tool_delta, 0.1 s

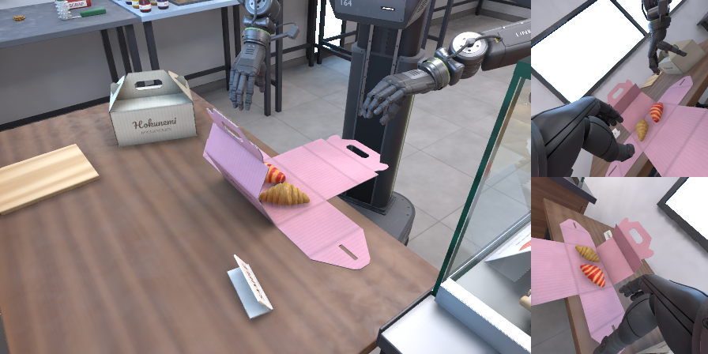R -32 413 868, 0 100 -1, -37 -1 -93, 81, tips 13 -11 103, 18 87 105, 3 90 105, -11 90 102, -23 85 87. L 224 392 731, -46 87 -20, 82 50 27, 40, tips 14 -20 105, 18 -71 107, 3 -75 105, -10 -79 102, -23 -80 90. Base. Camera 539, -1 60 80, 100 1 0

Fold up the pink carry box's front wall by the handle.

R499524523499500494500t500500500i500502499m500500500r500500500l499502499 L518550503515492486516t499517500i500495499m500498500r500503500l499501501 B500500500
